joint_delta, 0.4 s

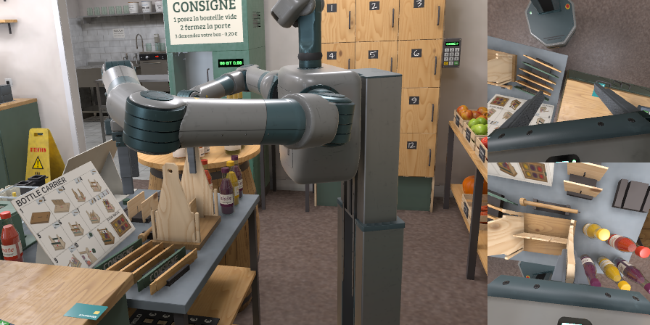R joints 108 85 -116 133 -94 83 68, 389 -437 211, 0 1 -100, -35 -94 -1, 10. L joints 98 32 -83 110 -79 99 -101, 544 119 360, 0 0 -100, 0 100 0, 128. Torso joints 749. Base. Camera 383 1298 724, -10 -96 -28, -99 12 -5

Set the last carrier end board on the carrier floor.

R487493494501484490510490 B500500500
